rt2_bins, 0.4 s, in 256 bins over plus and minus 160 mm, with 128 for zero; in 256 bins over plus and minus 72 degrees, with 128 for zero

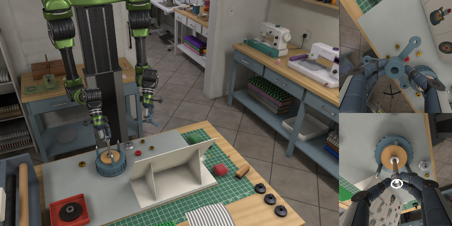R 514 -143 1055, 6 23 -97, -92 40 4, 15, tips 0 -16 144, 12 17 146, -12 16 146. L 464 110 1083, -3 2 -100, 82 -58 -3, 34, tips 0 26 145, 12 -25 147, -12 -25 147. Base. Camera 1696 -336 1971, -76 35 -55, 42 91 0

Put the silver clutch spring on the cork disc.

0 128 128 94 128 128 128 253 128 128 128 128 128 128 128 128 128 128 128 128 128 128 128 217 128 128 128 128 128 128 128 128 128 128 128 128
